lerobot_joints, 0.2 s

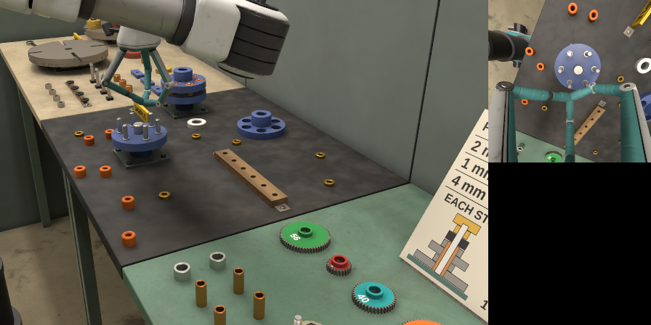R joints 68 31 -80 130 74 -101 112, 408 -20 114, 0 0 -100, 96 -28 0, 0, tips 0 -2 164, 5 3 165, -4 3 166. Torso joints 437. Base. Camera -199 -910 524, 64 63 -44, 70 -71 1
{"j1.pos": 67.9, "j2.pos": 31.3, "j3.pos": -80.1, "j4.pos": 130.0, "j5.pos": 74.0, "j6.pos": -100.8, "j7.pos": 112.0, "grip.pos": 0, "thumb_x.pos": 0.0, "thumb_y.pos": -1.6, "thumb_z.pos": 164.2, "index_x.pos": 4.9, "index_y.pos": 3.2, "index_z.pos": 164.9, "middle_x.pos": -4.3, "middle_y.pos": 3.3, "middle_z.pos": 165.6, "t1.pos": 437.2, "forward.pos": 0.0, "left.pos": 0.0, "turn_left.pos": 0.0}

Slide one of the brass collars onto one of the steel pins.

{"j1.pos": 68.0, "j2.pos": 30.1, "j3.pos": -79.8, "j4.pos": 125.7, "j5.pos": 73.5, "j6.pos": -100.2, "j7.pos": 112.1, "grip.pos": 0, "thumb_x.pos": 0.0, "thumb_y.pos": -10.1, "thumb_z.pos": 162.7, "index_x.pos": 6.9, "index_y.pos": 5.2, "index_z.pos": 163.3, "middle_x.pos": -6.3, "middle_y.pos": 5.3, "middle_z.pos": 163.1, "t1.pos": 437.2, "forward.pos": 0.0, "left.pos": 0.0, "turn_left.pos": 0.0}
